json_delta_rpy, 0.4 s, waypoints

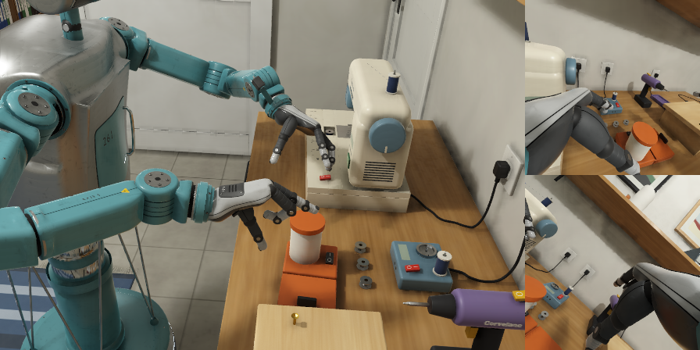R 560 -332 213, 69 6 -72, 72 7 69, 69, tips 15 -12 123, 15 101 125, 7 44 74. L 587 -73 188, -3 -81 -59, -100 3 0, 96, tips 15 12 123, 21 -103 125, 4 -106 125. Camera 549 -990 728, -4 84 -53, 100 7 3

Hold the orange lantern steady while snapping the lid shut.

{"done": true}
